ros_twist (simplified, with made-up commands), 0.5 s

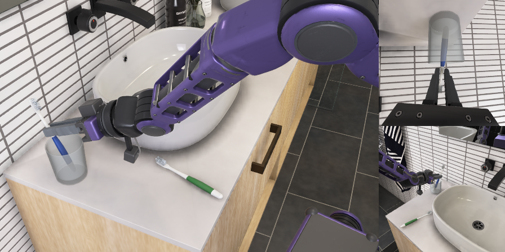R 751 228 108, 89 26 -38, -23 97 13, 11. Camera 177 585 602, 44 -65 -62, -83 -56 0

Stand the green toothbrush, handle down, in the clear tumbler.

twist: {linear: {x: -0.015, y: -0.005, z: 0.004}, angular: {x: -0.01, y: 0.08, z: -0.02}}
gripper: {position: 0.023}
